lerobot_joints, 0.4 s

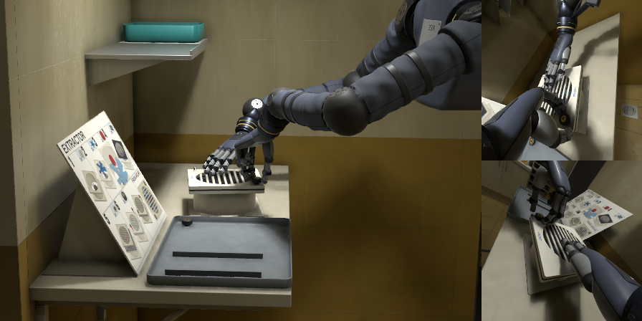R joints 20 51 -30 81 97 -52 -57, 521 -298 52, 5 20 -98, 61 77 19, 29, tips 56 104 74, 27 143 97, 4 153 102, -18 145 97, -40 123 85. L joints 62 9 -87 87 46 -53 29, 487 -133 103, -1 -1 -100, -58 82 0, 36, tips 15 -21 124, 24 -73 126, 6 -72 126, -10 -40 66, -21 -39 60. Torso joints 780. Camera 710 1782 563, -9 -97 -21, -100 9 1
{"right_j1.pos": 19.9, "right_j2.pos": 50.5, "right_j3.pos": -30.0, "right_j4.pos": 81.4, "right_j5.pos": 96.5, "right_j6.pos": -51.7, "right_j7.pos": -57.0, "right_grip.pos": 31, "right_thumb_x.pos": 55.8, "right_thumb_y.pos": 103.9, "right_thumb_z.pos": 74.4, "right_index_x.pos": 26.6, "right_index_y.pos": 143.2, "right_index_z.pos": 97.0, "right_middle_x.pos": 4.3, "right_middle_y.pos": 153.2, "right_middle_z.pos": 102.0, "right_ring_x.pos": -17.8, "right_ring_y.pos": 144.9, "right_ring_z.pos": 97.1, "right_little_x.pos": -39.9, "right_little_y.pos": 122.5, "right_little_z.pos": 84.8, "left_j1.pos": 61.6, "left_j2.pos": 9.4, "left_j3.pos": -87.1, "left_j4.pos": 87.2, "left_j5.pos": 45.5, "left_j6.pos": -53.2, "left_j7.pos": 29.3, "left_grip.pos": 38, "left_thumb_x.pos": 15.2, "left_thumb_y.pos": -21.1, "left_thumb_z.pos": 124.2, "left_index_x.pos": 23.7, "left_index_y.pos": -72.5, "left_index_z.pos": 125.7, "left_middle_x.pos": 6.2, "left_middle_y.pos": -71.7, "left_middle_z.pos": 125.6, "left_ring_x.pos": -9.9, "left_ring_y.pos": -39.9, "left_ring_z.pos": 66.3, "left_little_x.pos": -21.1, "left_little_y.pos": -38.9, "left_little_z.pos": 59.9, "t1.pos": 779.7}

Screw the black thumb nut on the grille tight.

{"right_j1.pos": 21.3, "right_j2.pos": 50.2, "right_j3.pos": -32.0, "right_j4.pos": 80.4, "right_j5.pos": 94.1, "right_j6.pos": -52.8, "right_j7.pos": -54.6, "right_grip.pos": 15, "right_thumb_x.pos": 55.8, "right_thumb_y.pos": 104.0, "right_thumb_z.pos": 74.3, "right_index_x.pos": 26.7, "right_index_y.pos": 142.9, "right_index_z.pos": 97.0, "right_middle_x.pos": 2.4, "right_middle_y.pos": 137.9, "right_middle_z.pos": 116.1, "right_ring_x.pos": -17.8, "right_ring_y.pos": 142.7, "right_ring_z.pos": 99.5, "right_little_x.pos": -39.8, "right_little_y.pos": 122.9, "right_little_z.pos": 85.5, "left_j1.pos": 54.7, "left_j2.pos": 3.1, "left_j3.pos": -83.5, "left_j4.pos": 88.2, "left_j5.pos": 21.9, "left_j6.pos": -74.7, "left_j7.pos": 64.6, "left_grip.pos": 38, "left_thumb_x.pos": 15.3, "left_thumb_y.pos": -21.0, "left_thumb_z.pos": 124.2, "left_index_x.pos": 23.7, "left_index_y.pos": -73.4, "left_index_z.pos": 125.6, "left_middle_x.pos": 6.0, "left_middle_y.pos": -71.4, "left_middle_z.pos": 125.4, "left_ring_x.pos": -10.0, "left_ring_y.pos": -39.8, "left_ring_z.pos": 66.3, "left_little_x.pos": -20.8, "left_little_y.pos": -38.8, "left_little_z.pos": 59.8, "t1.pos": 779.3}
